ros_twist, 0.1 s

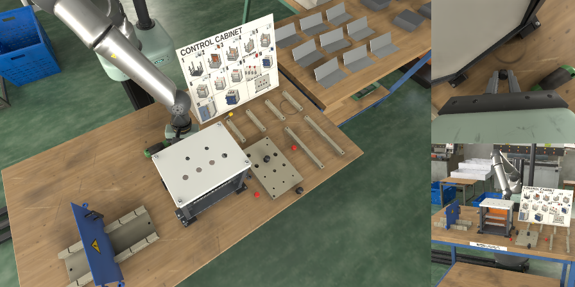R 582 15 30, 23 -13 -97, -49 -87 0, 19. Base. Camera 935 -81 750, -40 26 -88, 52 86 2

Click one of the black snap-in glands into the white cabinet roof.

twist: {linear: {x: 0.006, y: -0.004, z: 0.136}, angular: {x: 0.00, y: 0.00, z: 0.08}}
gripper: {position: 0.000}
cmd_vel: {linear: {x: 0.000, y: 0.000}, angular: {z: 0.00}}
